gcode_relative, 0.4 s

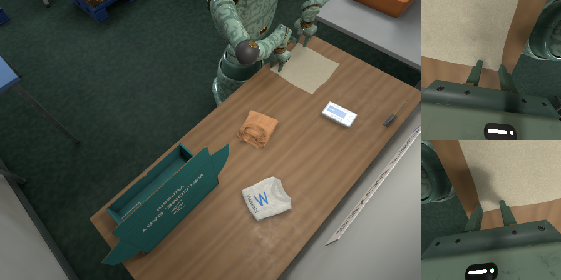R 336 -109 23, 1 0 -100, 100 0 1, 38. L 330 119 23, 0 -1 -100, -100 1 0, 37. Base. Camera 877 -1020 1128, -39 29 -87, 71 70 -9

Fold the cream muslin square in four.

T1 G91 G1 X-0.5 Y0.2 Z-3.3
T2 G91 G1 X-0.9 Y0.2 Z-3.2
